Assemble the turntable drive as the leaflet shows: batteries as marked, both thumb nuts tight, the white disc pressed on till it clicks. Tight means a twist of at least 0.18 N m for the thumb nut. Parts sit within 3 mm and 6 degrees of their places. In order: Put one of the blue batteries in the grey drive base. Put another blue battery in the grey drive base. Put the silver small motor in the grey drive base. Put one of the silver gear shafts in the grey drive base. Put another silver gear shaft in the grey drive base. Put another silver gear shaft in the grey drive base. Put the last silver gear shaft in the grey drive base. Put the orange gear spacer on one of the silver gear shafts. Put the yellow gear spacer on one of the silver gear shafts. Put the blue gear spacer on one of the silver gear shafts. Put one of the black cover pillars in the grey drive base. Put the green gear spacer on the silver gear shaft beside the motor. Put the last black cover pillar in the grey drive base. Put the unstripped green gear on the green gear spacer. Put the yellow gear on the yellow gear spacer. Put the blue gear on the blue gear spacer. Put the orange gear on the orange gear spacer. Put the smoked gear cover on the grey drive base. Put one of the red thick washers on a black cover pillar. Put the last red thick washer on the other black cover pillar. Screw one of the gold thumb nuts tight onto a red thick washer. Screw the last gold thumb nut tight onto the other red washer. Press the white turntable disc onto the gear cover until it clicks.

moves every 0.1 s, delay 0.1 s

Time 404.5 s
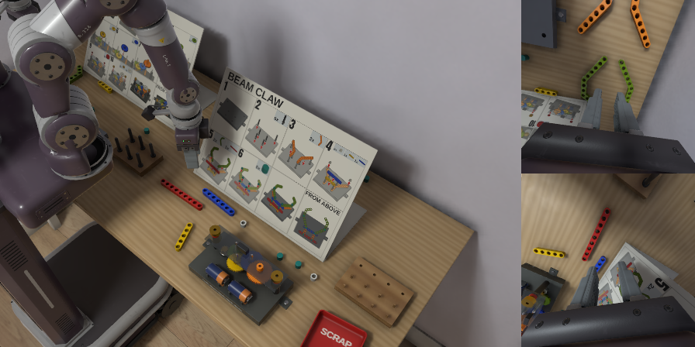C551 R460728448501600499495501600034e439604437 L335723554500600500423500563023e334605520

R498500506501497500500
R499500501
hold
hold
hold
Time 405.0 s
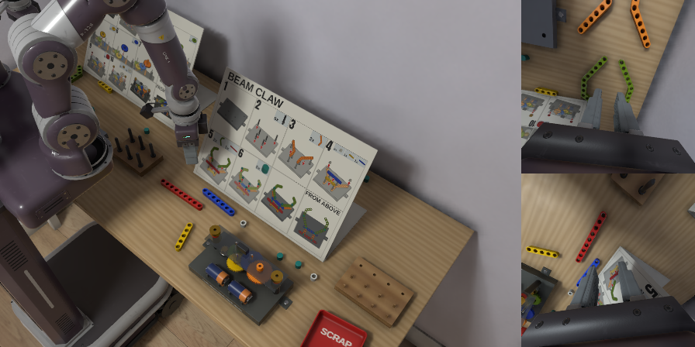C551 R459728450500600500490500600034e439605439 L335723554500600500422500563023e334605520

hold
R501500499
hold
hold
hold
B500496500
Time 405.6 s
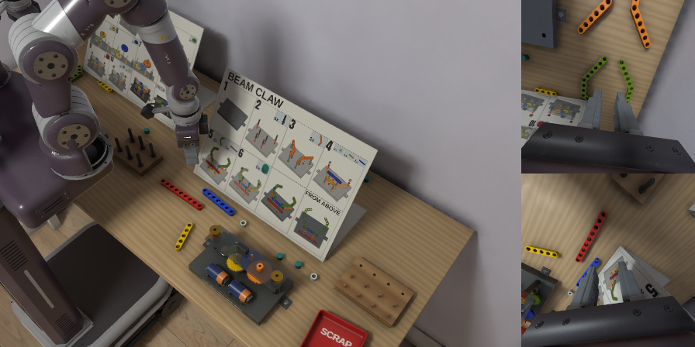C551 R459728450500600500490500600034e439605439 L335723554500600500422500563023e334605520

B500485500
B501470500
B501456501
B501447501
B502443501
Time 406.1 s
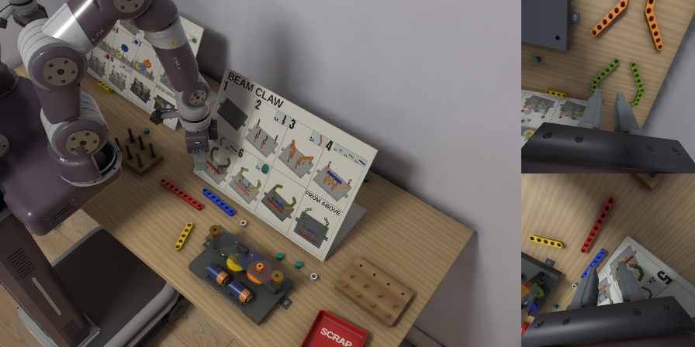C551 R467728444501600500490500600034e448605432 L343723548500600500422500563023e343605513

B502446500
B501453500
B500466500
B500481500
hold
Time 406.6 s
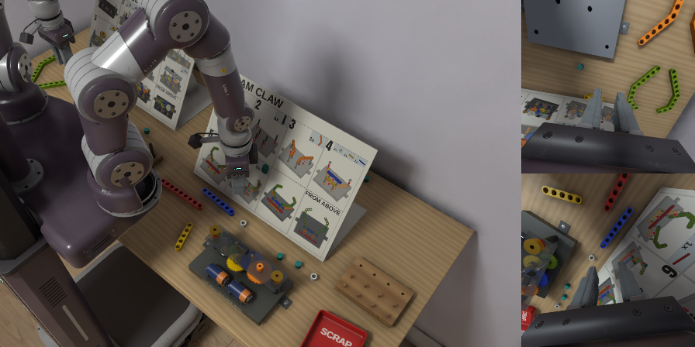C551 R489729427500600500490500600034e468605416 L364723531500600501422499563023e363605498

hold
hold
hold
hold
hold
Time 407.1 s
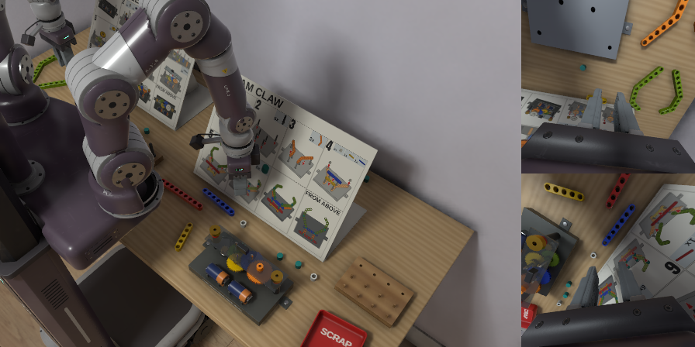C551 R489728427500600500490500600034e469605416 L364723531500600500422500563023e364605497

hold
R500497501
R503489504
R507478509501500499500
R511466515501499499500
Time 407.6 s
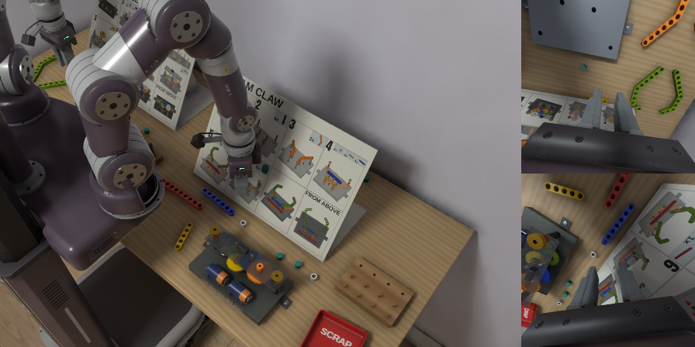C551 R490726428500600500490500600034e468604415 L365723531500600500422500563023e364605497

R515456520501499499500
R517452523502499499500
R519451524502499498500
R519453525502499498500
R520454526502499498500
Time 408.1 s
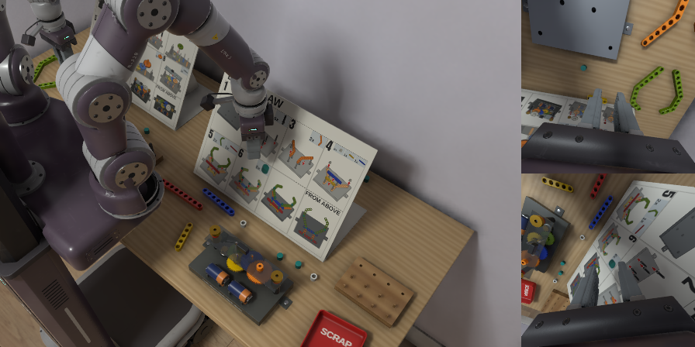C551 R498705438503600502489498599034e457596411 L364723531500600500422500563023e364605497

R520461526502499498500
R520468524
R520476524501499499500
R521481527502500498500
R523489529502500498500
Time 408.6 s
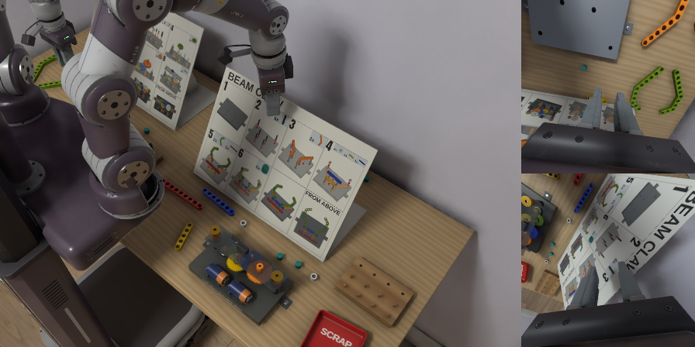C551 R508686452507600505487496599034e457594413 L364723531500600500422500563023e364605497

R525495531
R524505528501500499500
R521513525
R519523522
R517531519500501501500
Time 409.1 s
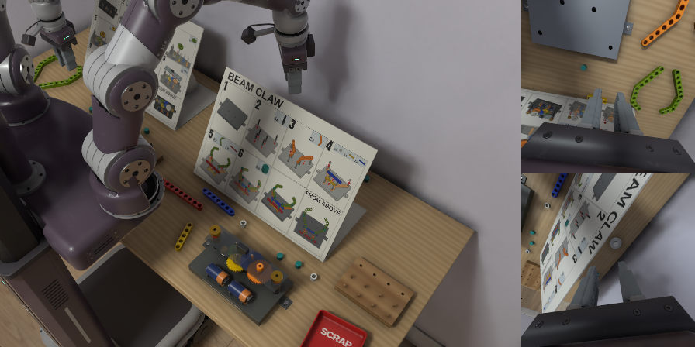C551 R520685467508599506487495599034e467599423 L365723531500600500422500563023e364605497

R515542517499501502500
R514549515499501502500
R511553511499501502500
R509553508499501502500
R506549505499501502500
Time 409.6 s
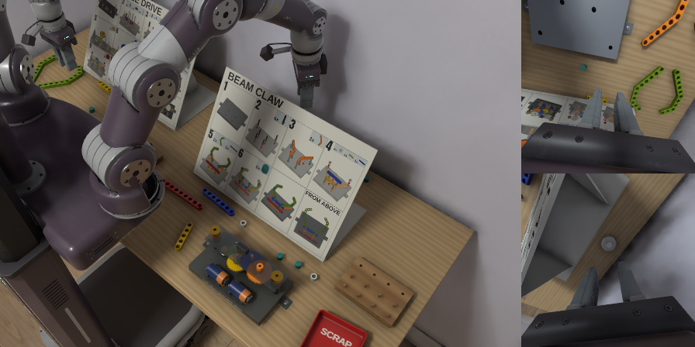C551 R528707476504600503489497599034e481614435 L365723531500600500422500563023e364605497

R504548503499501501500
R503549501499500501500
R502550499499500501500
R501542499500500501500
R500531498
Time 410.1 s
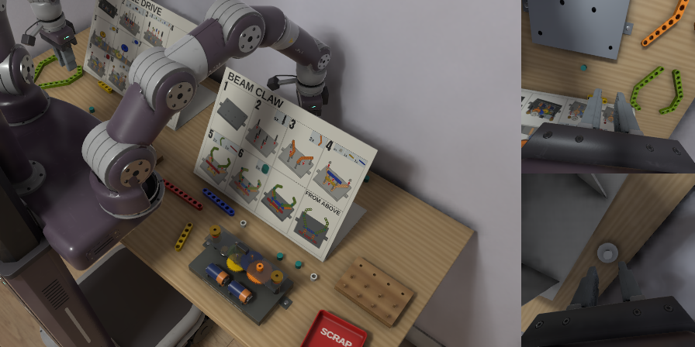C551 R530733478500600500490500600034e489631443 L365723531500600500422500563023e364605497

R499515498500500500500
R499505499
hold
hold
R500507499
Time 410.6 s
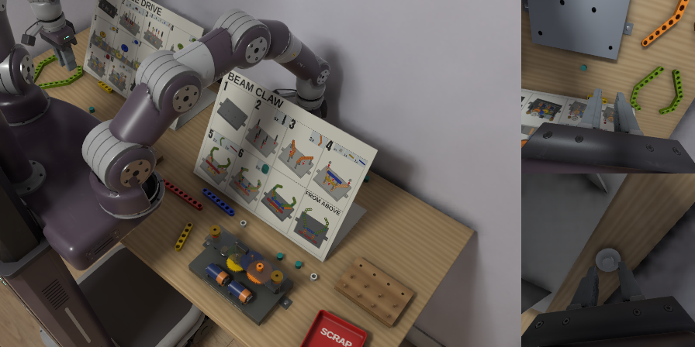C551 R530742478500600500490500600034e491637444 L365723531500600500422500563023e364605497

R500514499500499500497
R500518499
R500517499
R500514499
R499511499
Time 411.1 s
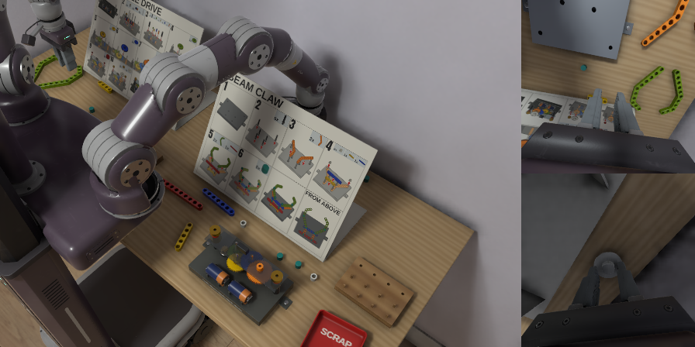C551 R530748478499600499489501599031e493643445 L365723531500600500422500563023e364605497

R499506499
hold
hold
R500499500501500500469
hold
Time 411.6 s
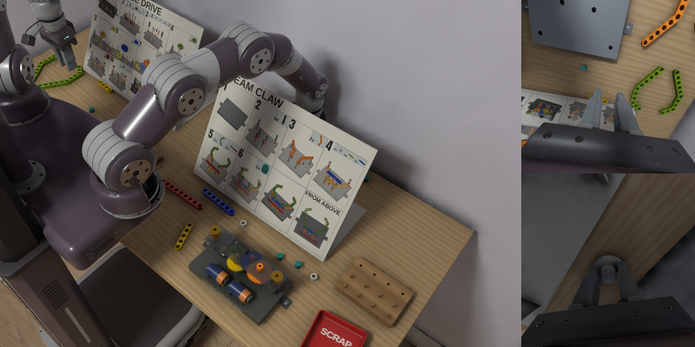C551 R530752478500600499489500599031e493645446 L365723531500600500422500563023e364605497

hold
hold
R499499499
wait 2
R500487499
R501473498
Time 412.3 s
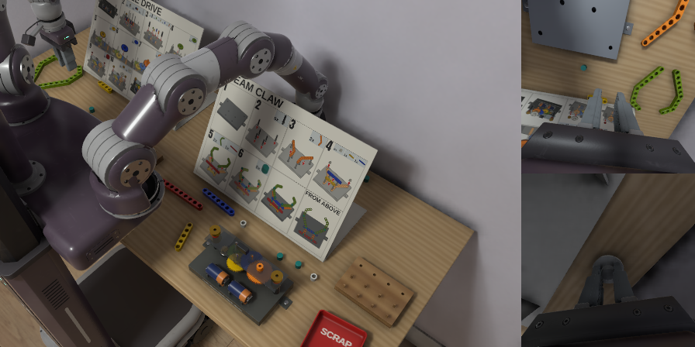C551 R530751478499600500489500599020e493645446 L365723531500600500422500563023e364605497

R504459497500499499500
R506452496501497498500
R507451495501496497500
R505454495501497498500
R504458495501497498500
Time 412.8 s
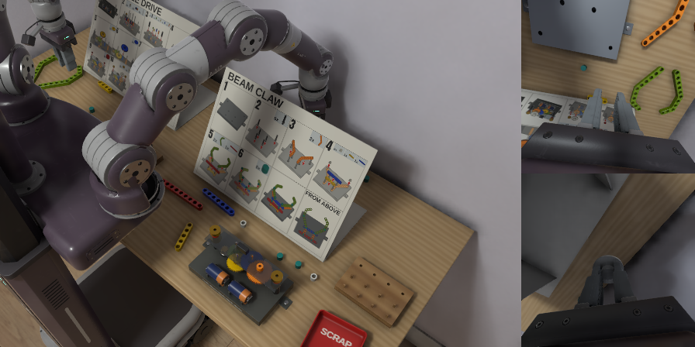C551 R533730476503600502485498599020e490630441 L365723531500600500422500563023e364605497

R504460493501497498500
R503456490501496498500
R502451487501495497500
R501447484502494497500
R499447482502494497500
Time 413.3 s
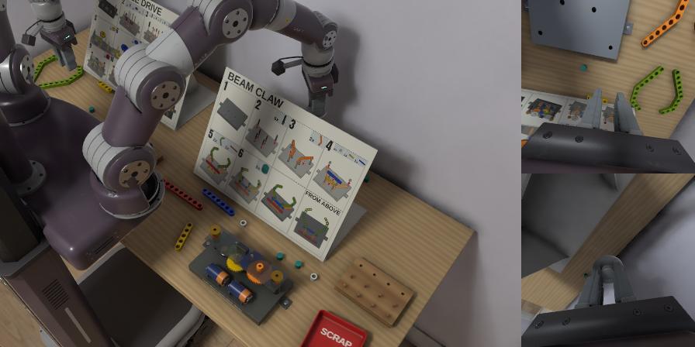C551 R535707472508600505478497597020e484616433 L365723531500600500422500563023e364605497

R497450479501493497500
R495457478500494497500
R494464477500494497500
R493471476500495498500
R491478473500495499500
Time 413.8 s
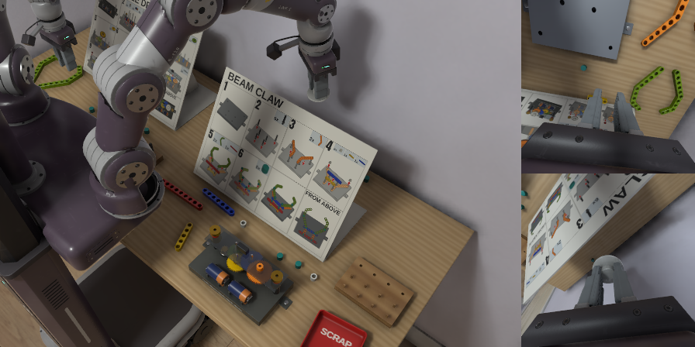C551 R533684461513599509467496594020e473602421 L365723531500600500422500563023e364605497

R489483469499494499500
R485490462498494500500
R482497457498494501500
R481506454497493502500
R482514455497493502500
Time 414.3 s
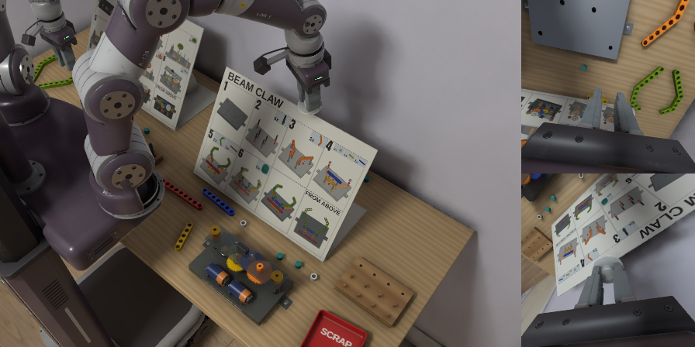C551 R526679443513599509457497590020e463595410 L365723531500600500422500563023e364605497

R482521454497493503500
R482526454497494503500
R482529454496494503500
R482531454496493502500
R482533455497493502500
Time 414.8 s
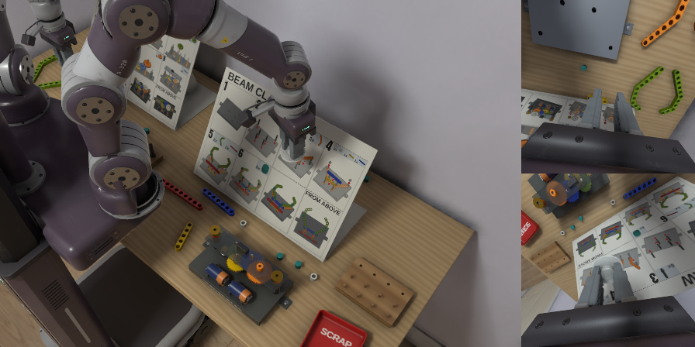C551 R517692419508600506446499584020e458594403 L365723531500600500422500563023e364605497

R482535456497494502500
R483534457497494502500
R483534457497494502500
R483535457496494502500
R483536457496494502500
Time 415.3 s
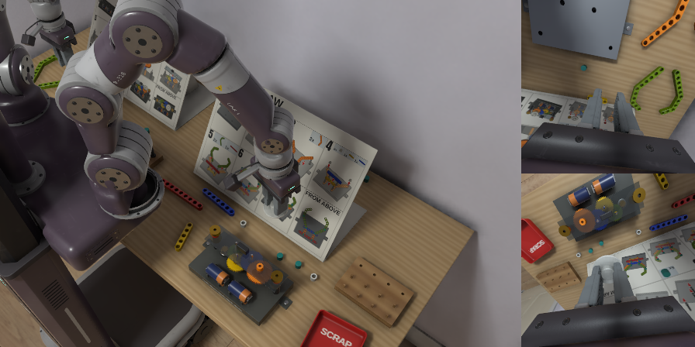C551 R508710397503600504437499578020e463597397 L365723531500600500422500563023e364605497

R484535459497494502500
R484534462498494502500
R489528474498496501500
R494522486
R497513494498499500500
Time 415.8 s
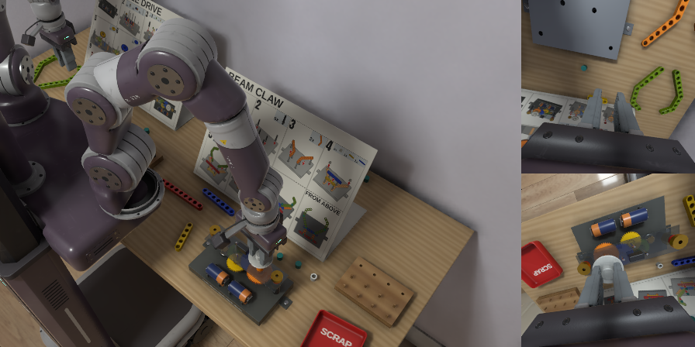C551 R501727379500600501430499572020e473605387 L365723531500600500422500563023e364605497

hold
hold
hold
R500501500
R500503500
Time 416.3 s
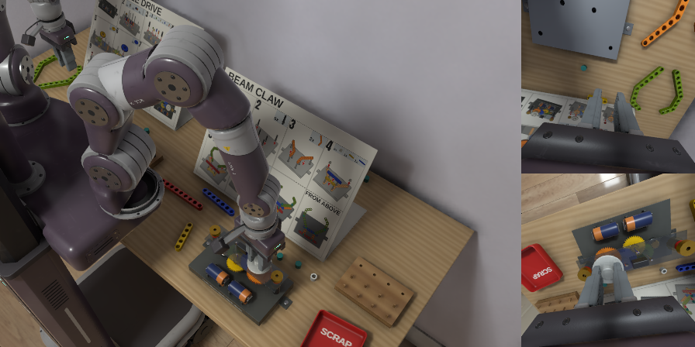C551 R501729379500600500430500571020e475607386 L365723531500600500422500563023e364605497

R500504500
R500504500
R500505500
R500505500
R499505500
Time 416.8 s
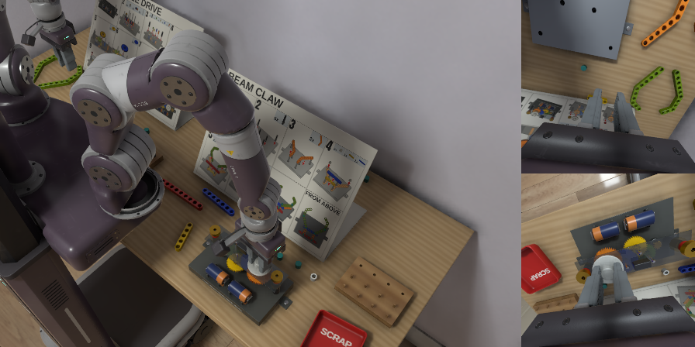C551 R501731379500600500430500571020e477609386 L365723531500600500422500563023e364605497

R500504500
R500503500
hold
R500499500
hold
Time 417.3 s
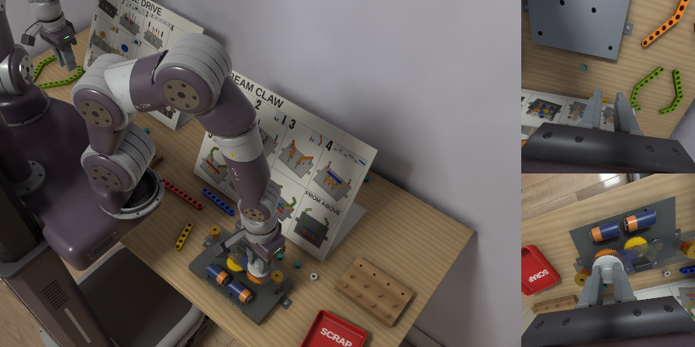C551 R501733379500600500430500571020e478610386 L364723531500600500422500563023e364605497

hold
hold
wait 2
R499500499500500500515
R499498499501500500509
R500491498
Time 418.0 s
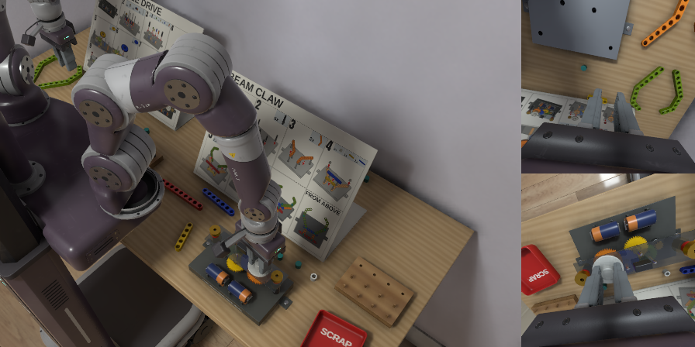C551 R501733379500600500430500571028e478610386 L365723531500600500422500563023e364605497

R503482496500500500525
R508477487
R515475478
R518477473
R518480473
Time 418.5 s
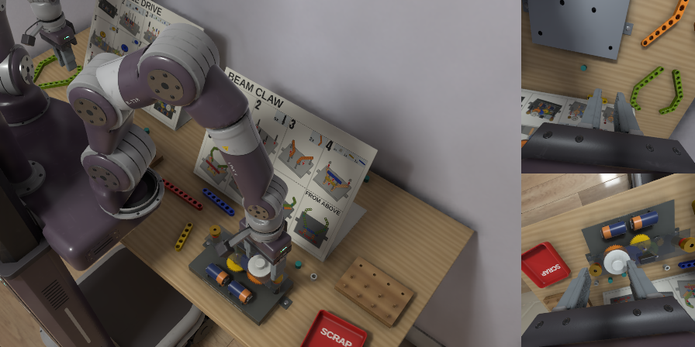C551 R504724374500600500430500571060e473605385 L364723531500600500422500563023e364605497

R515485478
R511488484
R505493492
hold
hold
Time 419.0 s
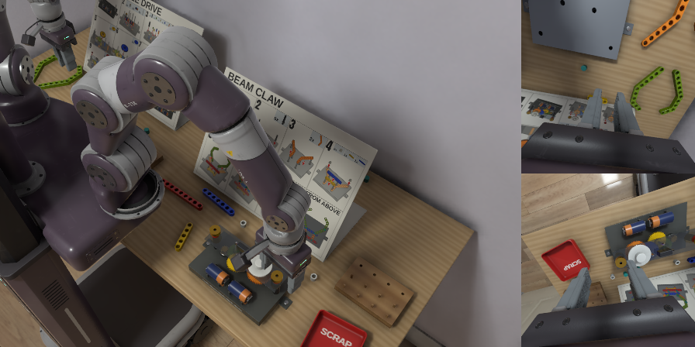C551 R511717364500600501430499571060e473604381 L365723531500600500422500563023e364605497

R500500500
hold
hold
hold
hold
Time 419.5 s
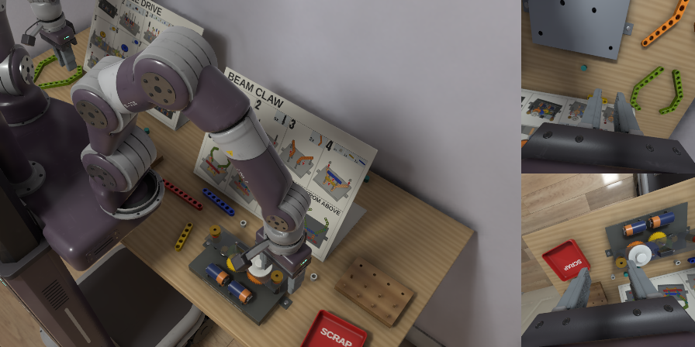C551 R511717364500600500430500571060e473604381 L365723531500600500422500563023e364605497

hold
hold
hold
hold
hold
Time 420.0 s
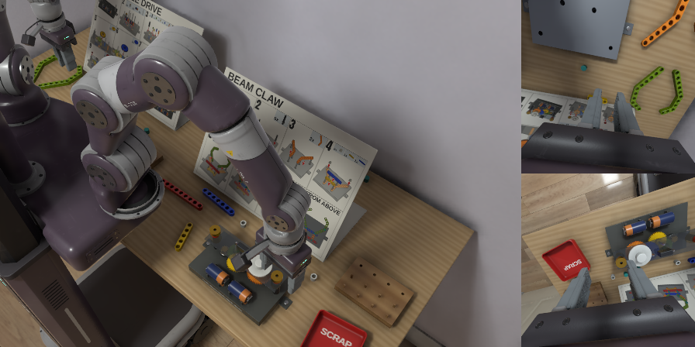C551 R511717364500600500430500571060e473604381 L365723531500600500422500563023e364605497

done
